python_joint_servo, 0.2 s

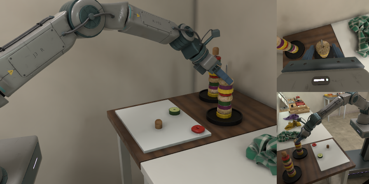R joints -34 58 -10 55 -29 31 -129, 808 336 164, 71 -1 -70, 0 -100 1, 61. Torso joints 541. Camera 395 -552 494, 11 93 -36, 99 -14 -6
arm.servo_j([-0.593, 1.014, -0.166, 0.958, -0.500, 0.539, -2.244])
arm.gripper.move(0.061)
torso.move(0.541)

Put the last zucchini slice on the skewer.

arm.servo_j([-0.653, 0.913, -0.206, 1.110, -0.521, 0.507, -2.181])
